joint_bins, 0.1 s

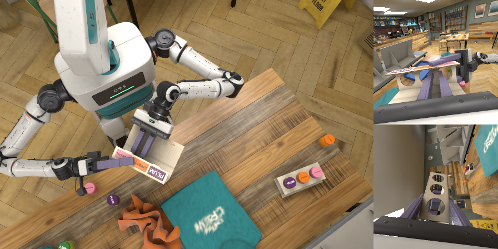R joints 41 67 -34 133 -43 12 56, 428 -67 311, 41 89 19, -18 28 -94, 72. L joints 83 30 -51 126 64 -66 -142, 435 -75 308, 50 -80 -34, -85 -53 0, 18. Torso joints 230. Base. Camera 667 -2 1220, -27 15 -95, 49 87 0

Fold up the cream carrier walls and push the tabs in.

128 128 128 128 128 128 128 125 127 129 129 127 129 130 126 65 128 128 128 128
